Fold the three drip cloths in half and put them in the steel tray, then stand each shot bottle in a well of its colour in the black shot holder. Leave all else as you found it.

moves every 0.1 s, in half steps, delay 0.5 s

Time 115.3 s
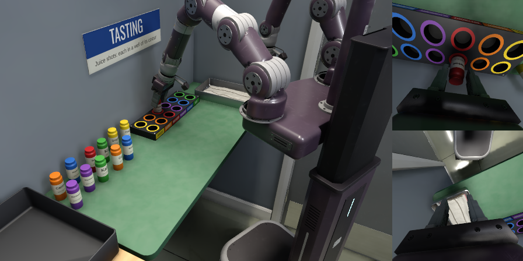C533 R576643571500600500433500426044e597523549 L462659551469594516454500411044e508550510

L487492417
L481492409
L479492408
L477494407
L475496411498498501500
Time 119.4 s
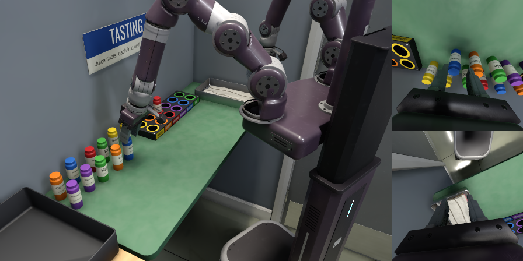C533 R576643571500600500433500426044e597523549 L445653474468594513455497411044e494536464

L500500507
L498504504
L495508504
L497510502
L496514501
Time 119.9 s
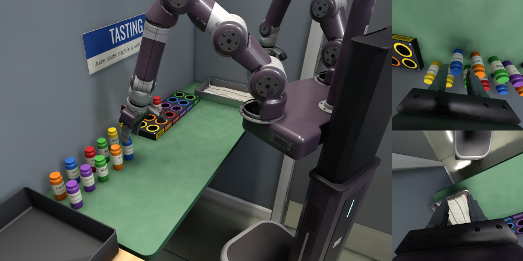C533 R576643571500600500433500426044e597523549 L446653476469594515455499411044e493536464

L494518502
L495522504
L495524504
L492524503
L494526502
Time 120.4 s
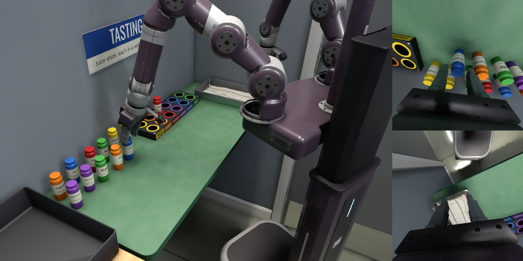C533 R576643571500600500433500426044e597523549 L444656477469594515455500411044e492538465

L497518502
L498510501
hold
hold
hold
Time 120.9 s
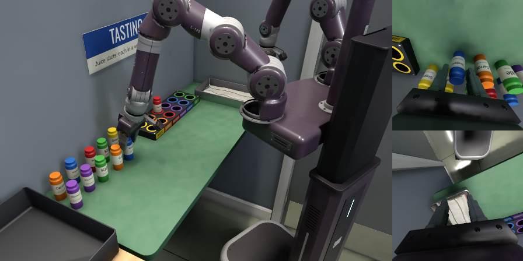C533 R576643571500600500433500426044e597523549 L442663478470594515455500411044e488544466

L503498500
hold
hold
L503498500501500502497
hold
L503498498500500500497
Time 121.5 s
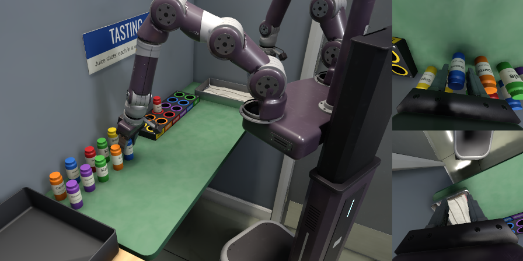C533 R576643571500600500433500426044e597523549 L442666478470594515455500411044e486547466

hold
L503498500500500500497
hold
L503498500500500500497
hold
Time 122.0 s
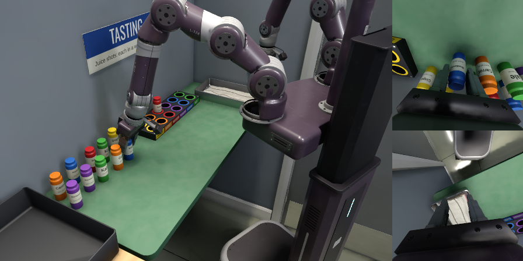C533 R576643571500600500433500426044e597523549 L442666478469594516455500411041e486548466

hold
L503498500500500500497
hold
hold
hold
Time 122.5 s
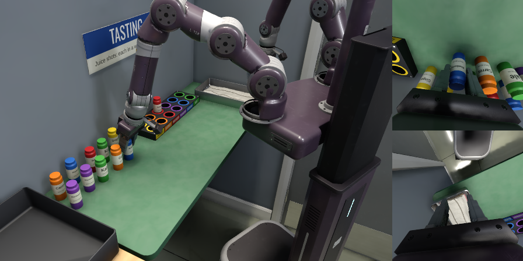C533 R576643571500600500433500426044e597523549 L442666478470594515455500411036e486547466

L503494500
L504486499
L504476499
L503468500
L504464502500502500497
L506464505
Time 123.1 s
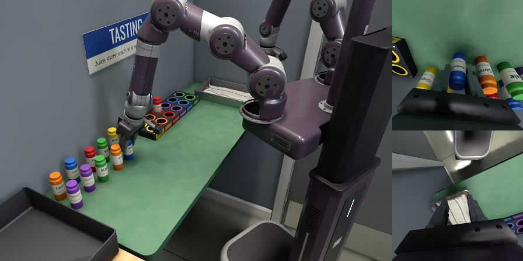C533 R576643571500600500433500426044e597523549 L442666478470594515455500411036e486547466

L510470510
L513476518
L520480533
L528482547
L535484559
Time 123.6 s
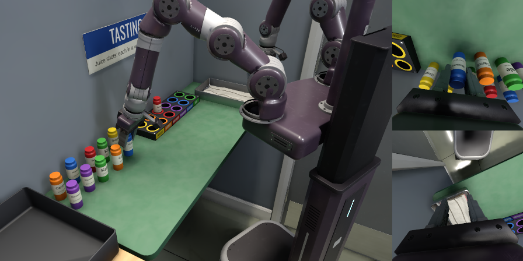C533 R576643571500600500433500426044e597523549 L442659478470594515454500411034e489542466

L539486568
L543486578
L547488582501500502500
L548492584
L551494584
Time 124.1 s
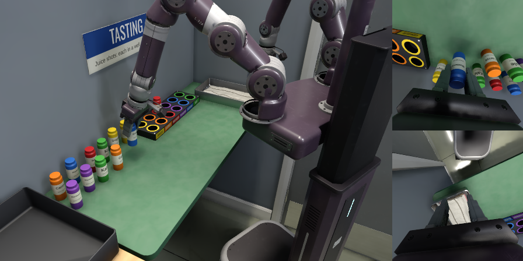C533 R576643571500600500433500426044e597523549 L446653486469594515454499411034e494537471

L550496583
L545498579
L542498576
L541500572e528510541
L541500574500500500500e527512542
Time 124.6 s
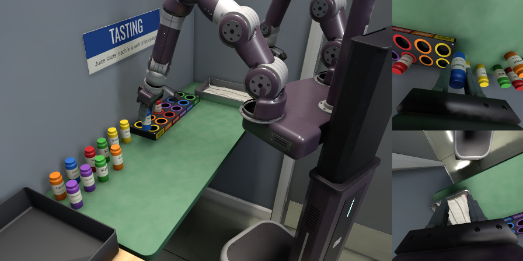C533 R576643571500600500433500426044e597523549 L456650508469594515455499411034e503534484

L539498576e524512545
L539500578e522514546
L539502581e524518545
L536502578e524522545
L534500575e522522539
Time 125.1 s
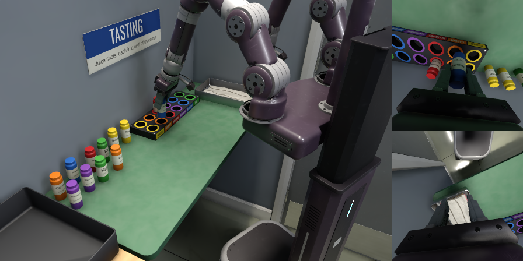C533 R576643571500600500433500426044e597524548 L468650530469594515455500411034e513536496

L530500570
L527500565
L521502557
L513502550
L491504547
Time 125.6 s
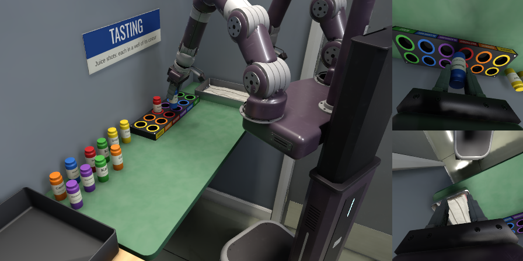C533 R576643571500600500433500426044e597523549 L479650552469594515455499411034e520540509

L472506549
L463508540
L461508532
L472512519
L482514509
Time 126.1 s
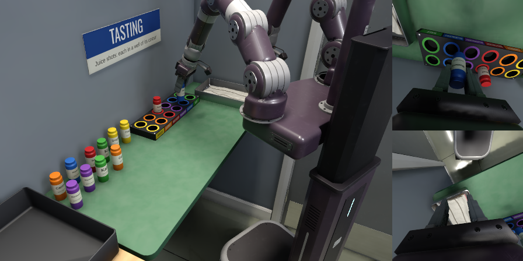C533 R576643571500600500433500426044e597523548 L485651570469594515455499411034e524547518

L488510501
L493508500
hold
hold
hold
